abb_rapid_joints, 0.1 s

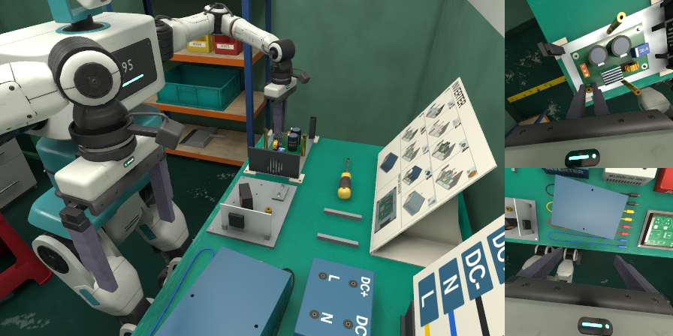R joints 122 65 -102 122 -70 97 -123, 356 -277 208, 0 0 -100, 0 -100 0, 128. L joints 82 89 -91 117 -94 81 17, 344 431 38, 0 0 -100, -18 -98 0, 17. Torso joints 323. Base. Camera 647 -531 579, -32 76 -57, 93 37 -3
T_ROB_R: MoveAbsJ [121.6,65.3,-102.0,122.1,-70.0,97.3,-123.3], vmax, fine, tool0;
T_ROB_R: g_MoveTo 128.0;
T_ROB_L: MoveAbsJ [81.5,89.4,-91.4,116.6,-94.3,81.3,17.0], vmax, fine, tool0;
T_ROB_L: g_MoveTo 16.9;
Set_torso [323.5];
Set_base [0.0,0.0,0.0];

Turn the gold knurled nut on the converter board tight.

T_ROB_L: MoveAbsJ [80.2,89.3,-90.1,116.6,-94.4,81.4,-8.9], vmax, fine, tool0;
T_ROB_L: g_MoveTo 8.9;
